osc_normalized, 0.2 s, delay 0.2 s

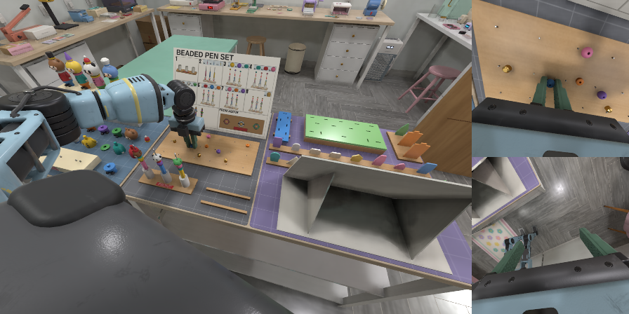R 390 -467 352, 0 0 -100, 0 -100 0, 110. L 545 441 14, -1 0 -100, 27 -96 0, 15. Base. Head 30 48. Camera 184 39 514, 58 33 -74, 50 -87 0

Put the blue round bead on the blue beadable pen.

[0.000, 0.000, 0.000, 0.000, 0.000, 0.000, -1.00, -0.035, -0.004, 0.167, 0.000, 0.000, 0.000, 0.78, 0.000, 0.000, 0.000, 0.000, 0.000]
